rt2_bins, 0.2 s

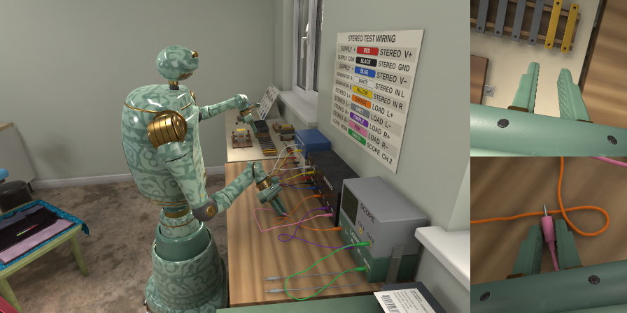R 473 -159 16, 47 -43 -77, -67 -74 1, 17. L 444 505 160, 39 1 -92, 1 -100 -1, 23. Base. Camera 272 -1104 707, 2 91 -41, 100 -5 -7

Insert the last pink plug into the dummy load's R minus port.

0 128 128 128 128 128 128 254 128 128 128 128 128 128 202 128 128 128
